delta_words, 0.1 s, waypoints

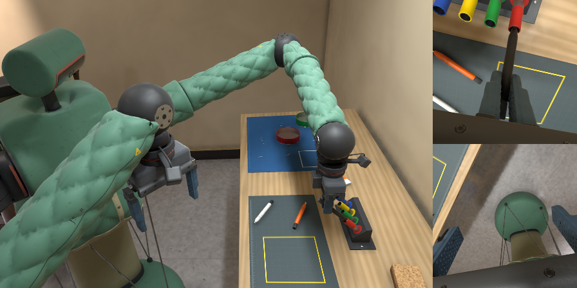R -132 429 459, 0 100 0, -75 0 -66, 110. L 238 631 637, 0 100 0, -6 0 -100, 10. Camera 759, -5 54 84, 100 9 0

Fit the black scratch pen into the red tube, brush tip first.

R near 1 tipaway 0 L right 5 down 6 cw 1 close 10
